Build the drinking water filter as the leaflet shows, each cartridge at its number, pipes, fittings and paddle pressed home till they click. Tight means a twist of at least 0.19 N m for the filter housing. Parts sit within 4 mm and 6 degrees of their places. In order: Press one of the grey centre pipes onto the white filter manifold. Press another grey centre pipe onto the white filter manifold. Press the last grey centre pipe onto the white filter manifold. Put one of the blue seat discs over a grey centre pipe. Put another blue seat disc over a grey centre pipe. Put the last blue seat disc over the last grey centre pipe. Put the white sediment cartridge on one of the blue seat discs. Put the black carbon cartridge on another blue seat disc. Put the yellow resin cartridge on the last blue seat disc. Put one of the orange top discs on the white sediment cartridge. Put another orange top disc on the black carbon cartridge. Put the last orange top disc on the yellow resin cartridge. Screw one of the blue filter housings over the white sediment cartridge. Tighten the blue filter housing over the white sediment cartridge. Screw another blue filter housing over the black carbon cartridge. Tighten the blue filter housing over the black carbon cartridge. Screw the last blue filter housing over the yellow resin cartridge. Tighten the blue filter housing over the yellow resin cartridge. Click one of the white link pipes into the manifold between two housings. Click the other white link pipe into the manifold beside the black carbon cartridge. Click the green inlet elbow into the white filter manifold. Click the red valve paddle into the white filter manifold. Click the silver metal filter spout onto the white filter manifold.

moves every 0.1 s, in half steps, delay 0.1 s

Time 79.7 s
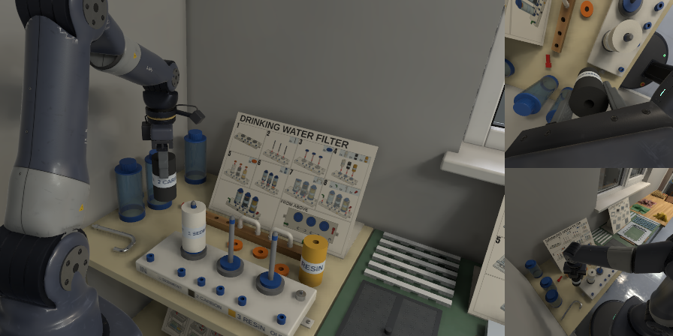C527 R456617471500600500518500402054e434519397

R588434429
R595452424
R600474421
R600492421
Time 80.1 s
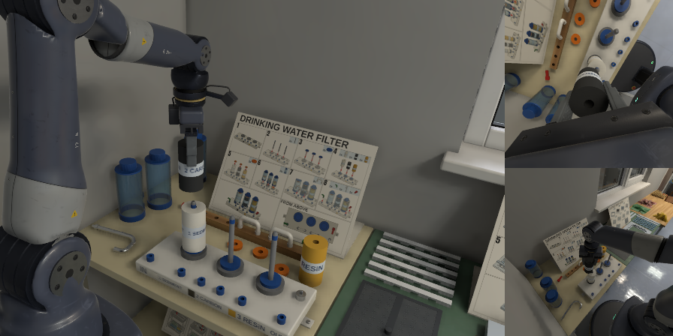C527 R475604456500600501518501402054e436516386

R591500429
R575504440
R548522461
R525538481
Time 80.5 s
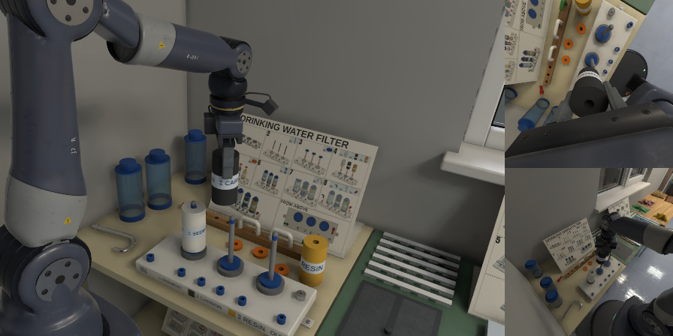C527 R492604443500600500518500402054e438516383

R511530493500500500500
hold
hold
hold
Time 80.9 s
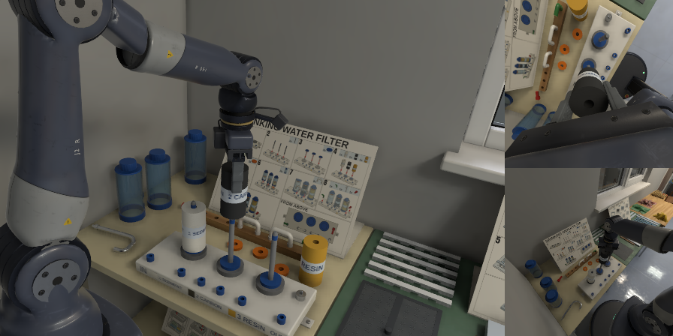C527 R495609441500600500518500402054e440516385

R498510499
R497522498
R498540499
R500554500
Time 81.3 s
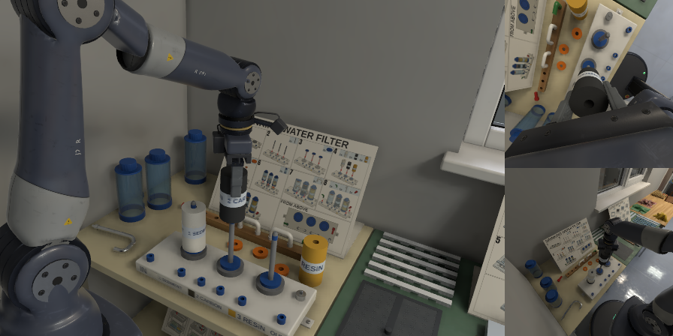C527 R495613440500600500518500402054e441517385

R501568498
R500572497
R500576500
R500574500
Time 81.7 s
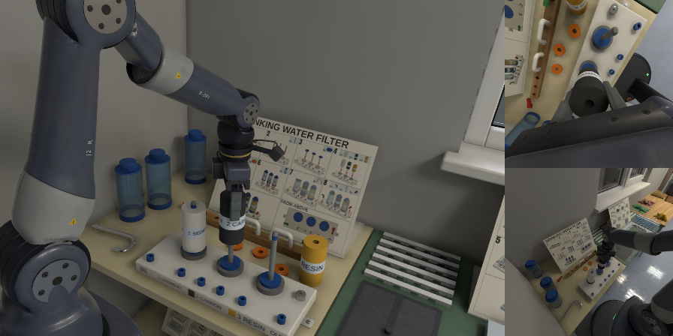C527 R495630440500600500518500402054e448520392

R498566499
R498550499
R500534500
R501516498
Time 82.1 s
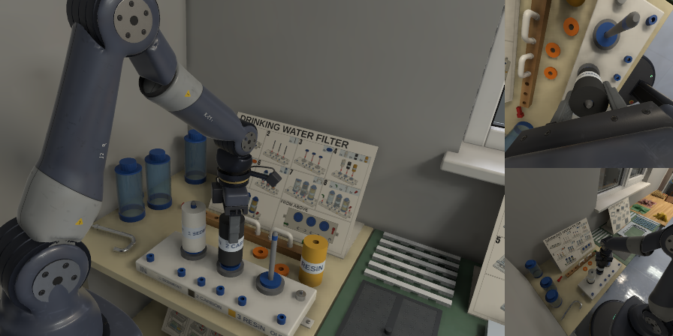C527 R495642441500600500518500402054e453523398

R500506497
hold
R500498500
hold
R500500500500500500520
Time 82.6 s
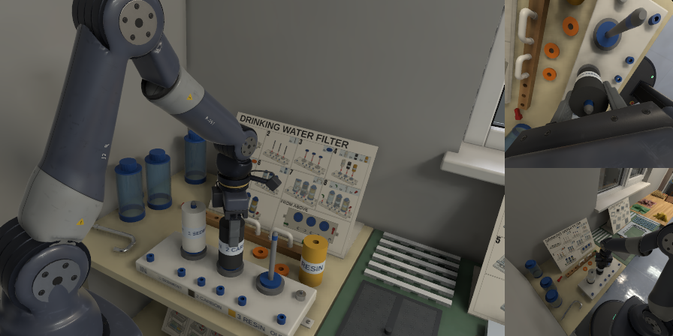C527 R495643441500600500518500402054e454523398

hold
hold
hold
R500496497
